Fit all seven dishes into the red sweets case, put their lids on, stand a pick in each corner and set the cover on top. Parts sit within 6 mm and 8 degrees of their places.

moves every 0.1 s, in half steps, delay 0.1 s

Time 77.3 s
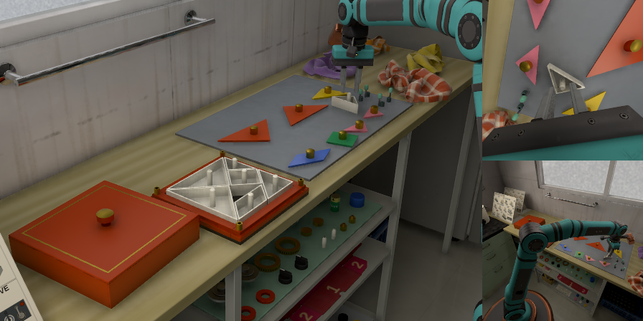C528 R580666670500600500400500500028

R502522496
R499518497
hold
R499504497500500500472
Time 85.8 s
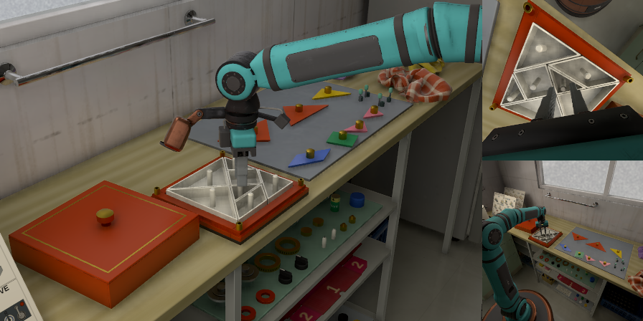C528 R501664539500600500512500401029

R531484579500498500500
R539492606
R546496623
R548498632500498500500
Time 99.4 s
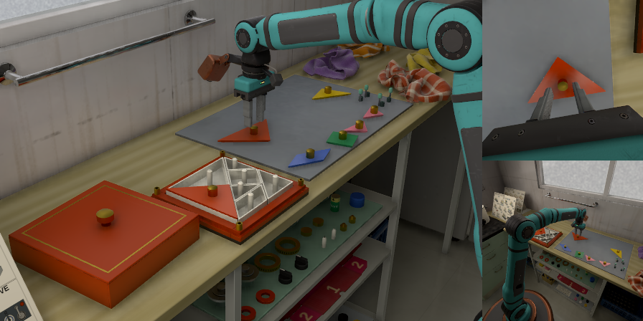C528 R510668621500600500436500424038

R499520497
R499528497
R499526497
R501522498
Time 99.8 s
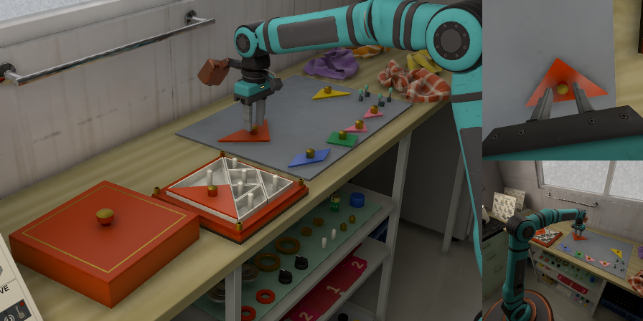C528 R510672621500600500436500424038

R502514496
R501508498500500500462
R501504498
R501500498
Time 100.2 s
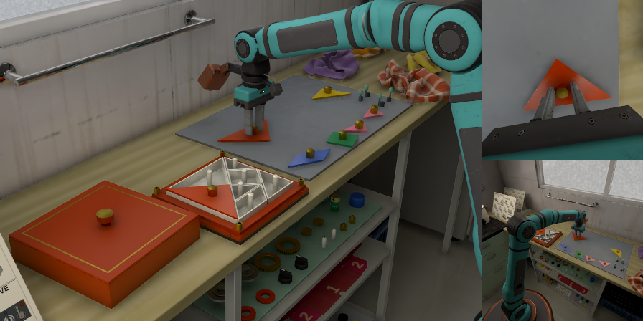C528 R510674621500600500436500424020

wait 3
R501498498
R501490498
R501480498
R499462493
R497446485
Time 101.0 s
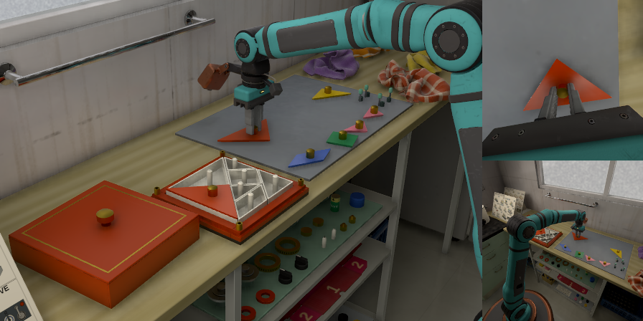C528 R510673621500600499436499424020

R487432464500498500500
R479426441
R469430416500496500500
R461438398500496500500
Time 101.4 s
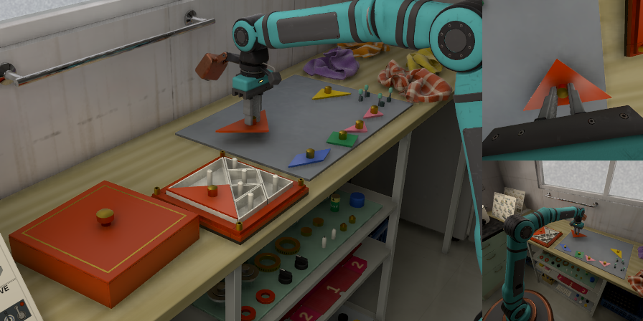C528 R508663615500600500436500423020

R458454387500494500500
R456468382
R455482379500496500500
R455488379500496500500
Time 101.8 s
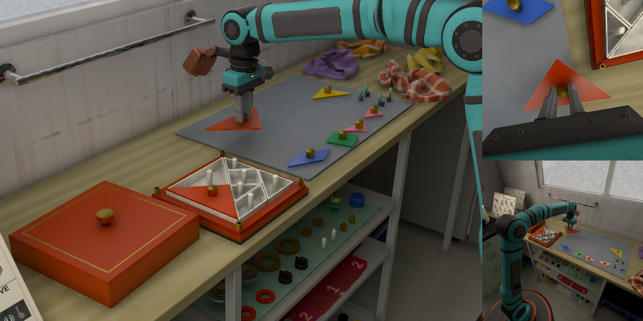C528 R501657598500600500438500421020

R455494379500494500500
R457496380
R457496380499494502500
R457498380
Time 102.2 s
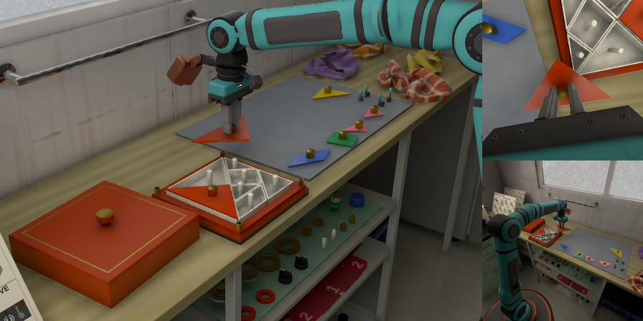C528 R494656578500600500440501420020

R456498382499496502500
R459500388500496500500
R464506404
R474514425498496499500
